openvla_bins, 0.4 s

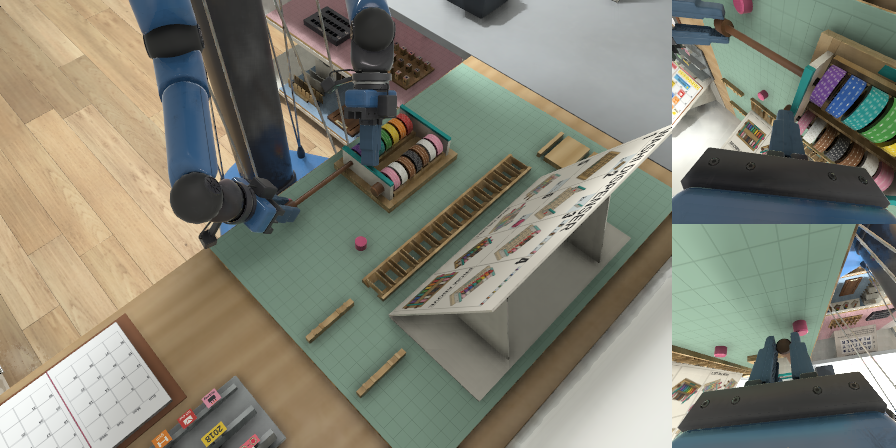R -91 -27 959, 51 5 86, -67 -60 43, 21. L 63 -120 964, -1 97 24, 65 -18 74, 0. Base. Camera 832, -5 -55 -83

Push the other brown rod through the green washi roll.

170 95 148 129 128 128 0 128 128 128 128 128 128 0 128 128 128
